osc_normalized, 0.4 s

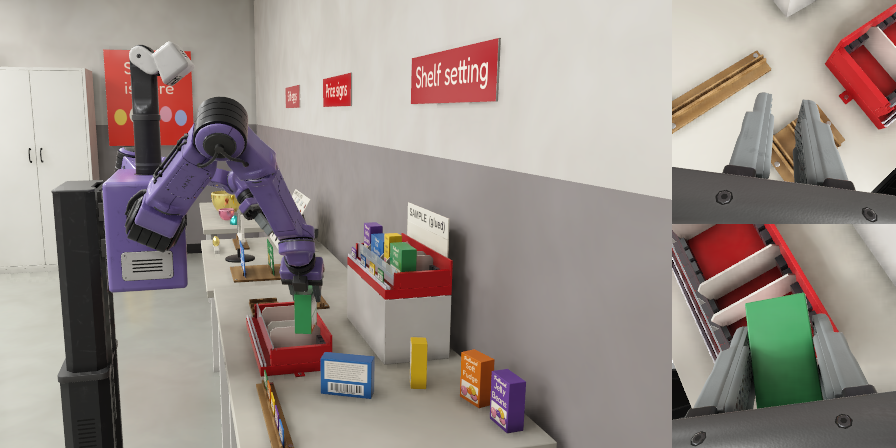R 407 -131 193, 22 60 -77, 94 -34 0, 44. L 402 432 249, 49 -50 -71, -71 -70 0, 20. Base. Camera 132 -1560 628, 23 96 -18, 97 -24 0

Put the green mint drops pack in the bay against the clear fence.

[-0.194, 0.264, -0.074, -0.001, 0.002, 0.371, 0.19, 0.000, 0.000, 0.000, 0.000, 0.000, 0.000, 0.56, 0.000, 0.000, 0.000]
